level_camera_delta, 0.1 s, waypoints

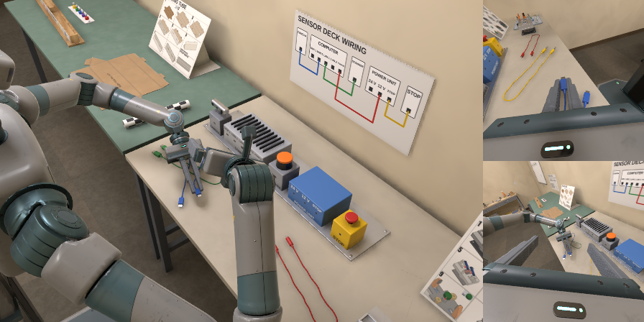R -56 666 762, -28 44 86, 91 40 9, 128. L -157 1038 994, 34 49 -80, -92 0 -39, 16. Base. Camera 1100, 0 68 74, 100 1 0

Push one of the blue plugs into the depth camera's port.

R500500500500500500500 L500485515492477495485 B499500500
